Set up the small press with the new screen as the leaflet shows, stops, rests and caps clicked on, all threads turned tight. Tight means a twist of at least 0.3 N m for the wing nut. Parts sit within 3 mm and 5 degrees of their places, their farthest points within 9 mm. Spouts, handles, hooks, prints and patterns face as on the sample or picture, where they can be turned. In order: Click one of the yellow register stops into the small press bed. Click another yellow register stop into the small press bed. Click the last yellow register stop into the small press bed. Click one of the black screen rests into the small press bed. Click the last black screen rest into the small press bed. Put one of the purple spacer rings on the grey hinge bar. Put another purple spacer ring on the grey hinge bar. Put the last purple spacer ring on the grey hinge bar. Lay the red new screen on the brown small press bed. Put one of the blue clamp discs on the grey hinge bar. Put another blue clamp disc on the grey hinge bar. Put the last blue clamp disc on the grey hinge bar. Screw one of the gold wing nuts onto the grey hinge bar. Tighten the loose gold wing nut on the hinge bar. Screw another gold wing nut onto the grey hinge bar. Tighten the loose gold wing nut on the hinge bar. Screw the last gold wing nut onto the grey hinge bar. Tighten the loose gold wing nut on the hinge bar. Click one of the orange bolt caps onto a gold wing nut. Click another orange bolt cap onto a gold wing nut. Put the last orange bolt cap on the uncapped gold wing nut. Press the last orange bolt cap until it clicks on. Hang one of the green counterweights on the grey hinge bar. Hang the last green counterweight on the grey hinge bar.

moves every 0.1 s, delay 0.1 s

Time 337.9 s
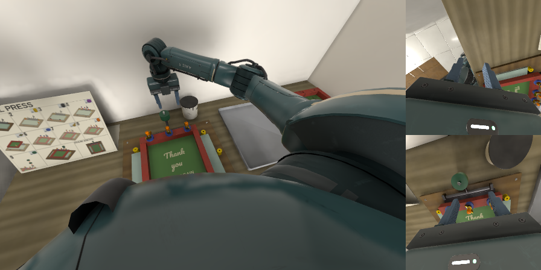C553 R464602362500600501595500531066e534557336 L385586247500600500525500597045e374538173 E469553

R559492479e563496498
R559493478e562491494
R559494478e561492488
R559493479
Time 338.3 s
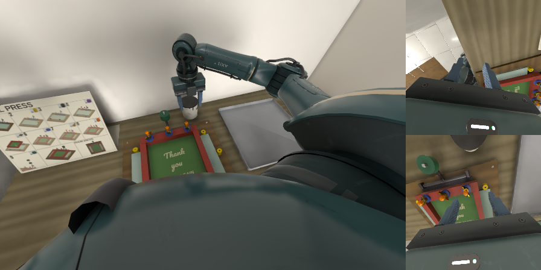C553 R489597353500600501595500531066e561556336 L385586247500600500525500597045e374538173 E469553

R559493479
R558493479
R556494479
R553496480
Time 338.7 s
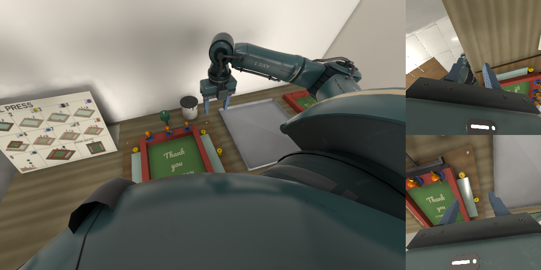C553 R517594343500600501595500531066e592549322 L385586247500600500525500597045e374538173 E469553

R545500484
R535504488
R522507492
R512509496
